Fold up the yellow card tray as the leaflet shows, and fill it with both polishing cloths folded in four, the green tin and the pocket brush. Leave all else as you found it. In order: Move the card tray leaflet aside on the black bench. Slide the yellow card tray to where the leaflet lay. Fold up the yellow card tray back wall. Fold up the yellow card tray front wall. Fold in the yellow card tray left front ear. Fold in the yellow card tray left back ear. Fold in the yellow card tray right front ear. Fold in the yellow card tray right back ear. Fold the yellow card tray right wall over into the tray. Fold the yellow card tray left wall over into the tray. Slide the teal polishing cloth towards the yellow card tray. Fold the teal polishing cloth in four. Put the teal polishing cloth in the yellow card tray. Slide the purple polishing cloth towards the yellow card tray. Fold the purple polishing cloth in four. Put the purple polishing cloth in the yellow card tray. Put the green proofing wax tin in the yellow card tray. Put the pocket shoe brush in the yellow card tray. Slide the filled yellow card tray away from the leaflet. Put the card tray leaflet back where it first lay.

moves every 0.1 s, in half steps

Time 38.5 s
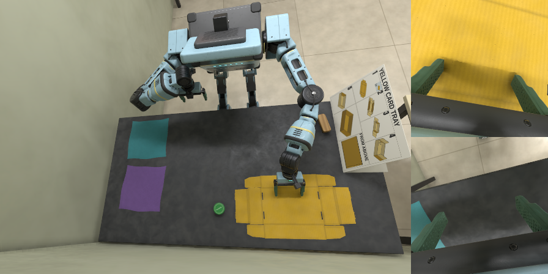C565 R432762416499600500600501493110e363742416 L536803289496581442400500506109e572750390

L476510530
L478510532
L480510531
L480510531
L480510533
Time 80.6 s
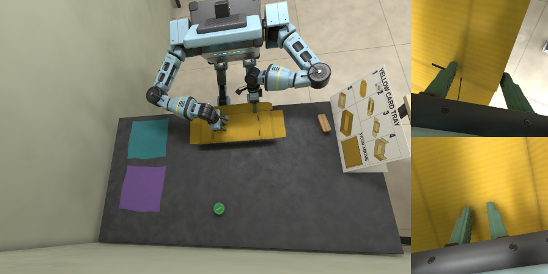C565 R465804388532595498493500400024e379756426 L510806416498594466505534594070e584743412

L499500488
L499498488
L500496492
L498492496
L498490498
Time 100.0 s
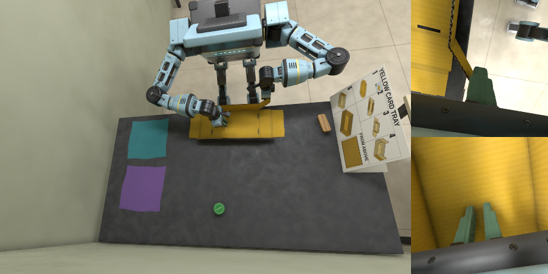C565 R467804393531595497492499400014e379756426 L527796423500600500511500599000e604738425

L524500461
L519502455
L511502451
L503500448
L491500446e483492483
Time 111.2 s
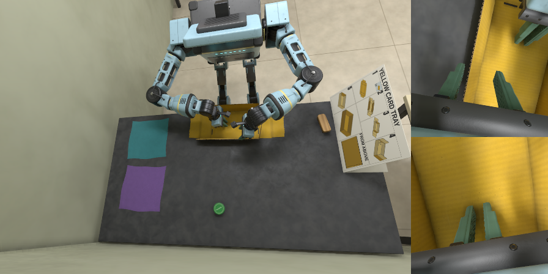C565 R467804393531595497492499400014e379756426 L485782368460592505511500599047e572740408

L466542496500500508500e484522497
L478554499e486522497
L486558499
L490560499
L494558498
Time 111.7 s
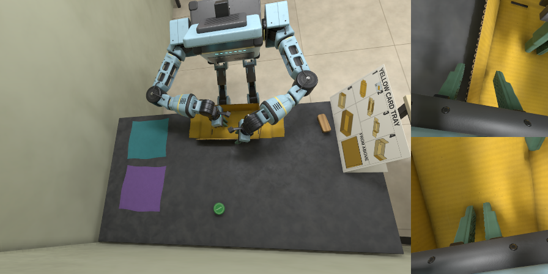C565 R467804393531595497492499400014e379756426 L480797368458591505511500599047e568747407

L496548498
L496534498
L498518498
hold
hold
L502502502500500500489
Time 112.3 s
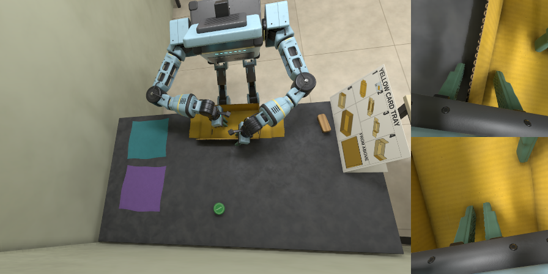C565 R467804393531595497492499400014e379756426 L480802368458591505511500599047e567751408

L502502504500500500477
L502502506
L500502508500500500480
L501504510
L500504506500498500493
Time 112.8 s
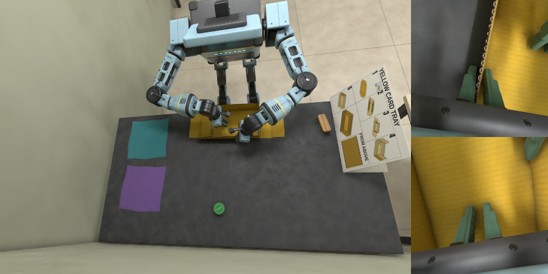C565 R467804393531595497492499400014e379756426 L480802370458591505511500599012e569751408

L500504506500498500494
L500504500
L500504500500500500500
L500504498500500500495
hold
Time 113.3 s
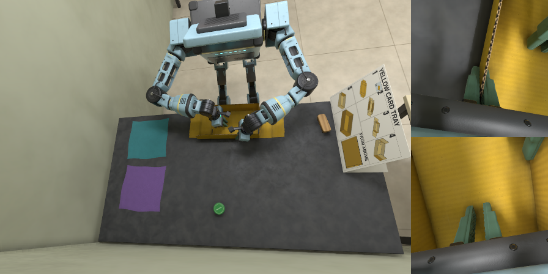C565 R467804393531595497492499400014e379756426 L480802372458591505511500599003e570751408

hold
L500508498
L500512498
L500516498
L500520498
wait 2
R500510502
R500492502502500500486
R498466504502500500500
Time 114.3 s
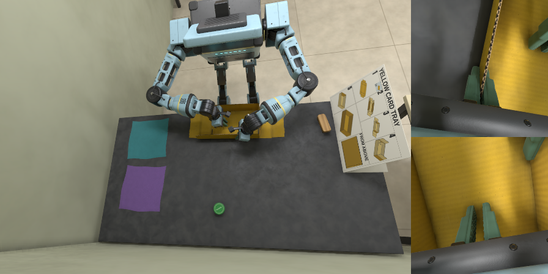C565 R467803393531595497492500400004e379756426 L480802372458591505511500599002e570751408

R494442504500500502500
R486436509500500506500
R477442517503500510500
R467448526503502514500
R462456532503502516500
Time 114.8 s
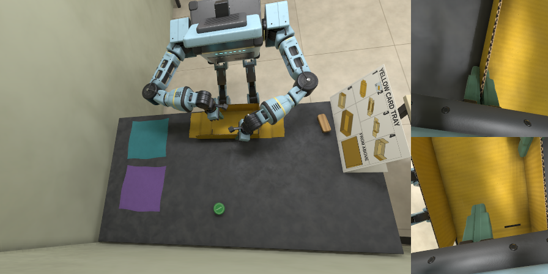C565 R462788398524597498491500400000e377747426 L480802372458591505511500599002e570751408

R460462540503502516500
R463470546503500514500
R467486552503500512500
R469498558503500512500e481484513
R472506564503500512500e483486513
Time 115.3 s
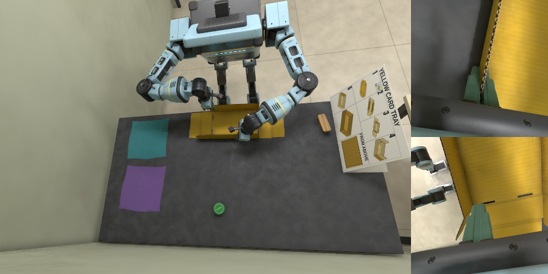C565 R453781411512599499490500400000e371741429 L480802372458591505511500599002e570751408

R473508562501502510500
R473510562503502510500
R474512564503500510500
R475516561503500510500
R477524555502500508500
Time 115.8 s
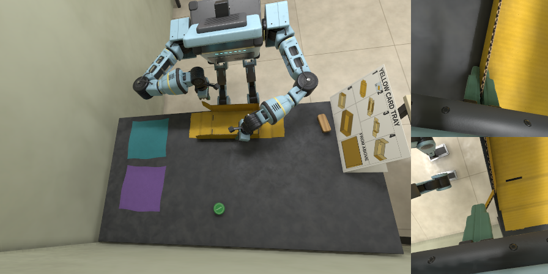C565 R445783429503600499489499401000e367740432 L480802372458591505511500599002e570751408

R484540539502500506500
R491554519
R496552506502500502500e496526506
R500540500e500516502
R500520498
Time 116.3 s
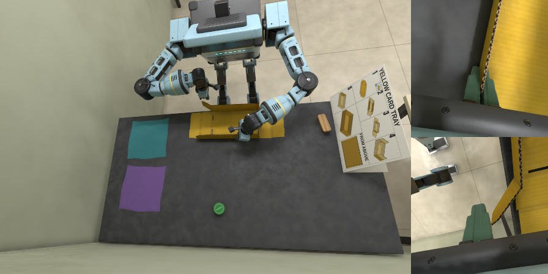C565 R443795435500600500489500401000e366746434 L480802372458591505511500599002e570751408

R500508498
hold
hold
R499516490
R499528482
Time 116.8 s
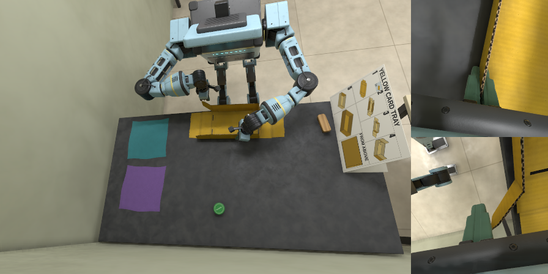C565 R443798434500600500489500401000e366747434 L480802372458591505511500599002e570751408

R489522481
R479508485
R473502483
R471500476
R470500466
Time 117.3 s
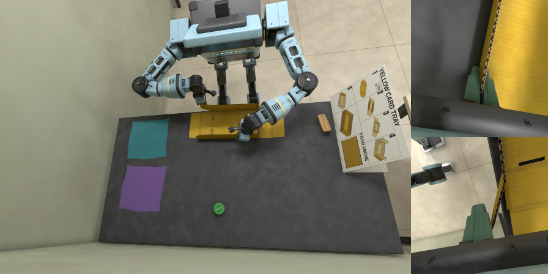C565 R437800429500600501489500401000e361748439 L480802372458591505511500599002e570751408

R471500456
R477502451498498500500
R483502449
R495502444500500500500
R509500439e519494477
